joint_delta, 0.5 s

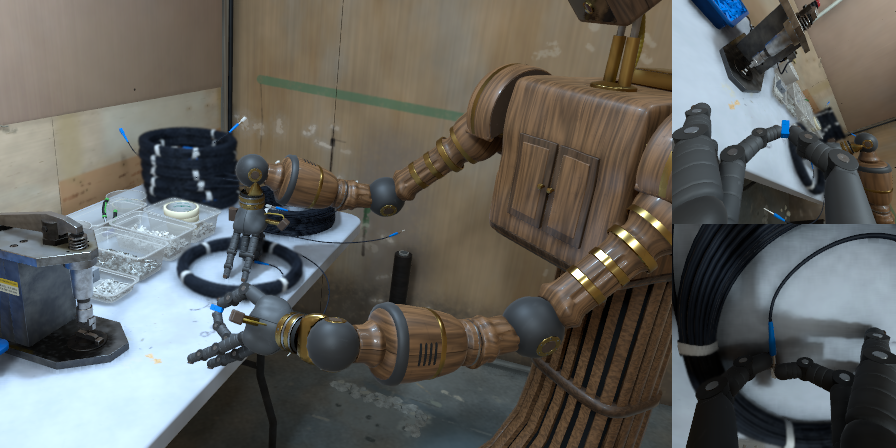R joints 27 33 77 30 -107 -57, 559 -494 760, -2 -2 -100, 65 76 -2, 3, tips 0 -23 138, 23 92 138, 0 -2 120, -23 91 139. L joints 35 -13 62 63 -59 68, 740 -84 878, 46 -87 -17, -46 -40 79, 3, tips 0 13 144, 23 -86 142, 0 -8 146, -23 -86 142. Torso joints 663. Camera 964 752 1381, -42 -83 -36, -90 42 7

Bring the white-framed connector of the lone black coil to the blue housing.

R487503498516522500517t500503489i500513490m500520510r500513490 L500499501499500501497t500488494i500499500m500521489r500499500
